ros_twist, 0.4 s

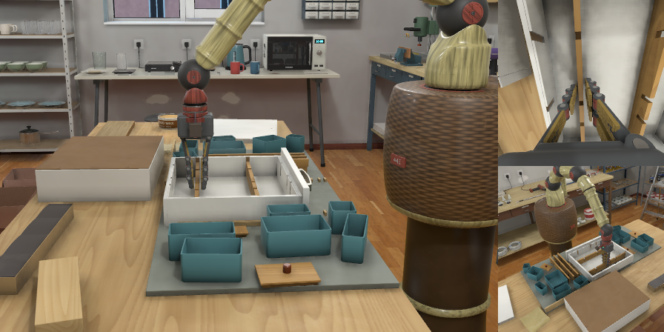R 692 -205 63, -1 1 -100, -95 31 1, 18. Base. Camera 1141 1201 509, -38 -89 -27, -92 39 0

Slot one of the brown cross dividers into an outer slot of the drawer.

twist: {linear: {x: 0.000, y: 0.000, z: 0.050}, angular: {x: 0.00, y: 0.00, z: -0.04}}
gripper: {position: 0.018}
cmd_vel: {linear: {x: 0.000, y: 0.000}, angular: {z: 0.000}}
